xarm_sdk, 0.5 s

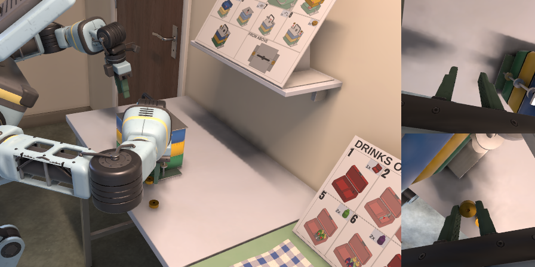R 471 -278 56, 1 1 -100, 87 -50 0, 26. L 555 104 156, 20 1 -98, 3 -100 0, 36. Base. Camera 46 -1097 711, 51 72 -48, 84 -54 9
right.set_servo_cartesian([471.2, -277.6, 55.7, 179.8, -0.7, 60.1])
right.set_gripper_position(204)
left.set_servo_cartesian([555.2, 103.8, 156.3, -179.9, -11.3, 1.8])
left.set_gripper_position(281)
base.move(0.0, 0.0, 0.0)

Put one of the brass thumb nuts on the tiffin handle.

right.set_servo_cartesian([518.1, -264.8, 176.7, 179.4, -0.2, 59.4])
right.set_gripper_position(0)
left.set_servo_cartesian([555.2, 103.5, 156.5, -179.9, -11.3, 1.8])
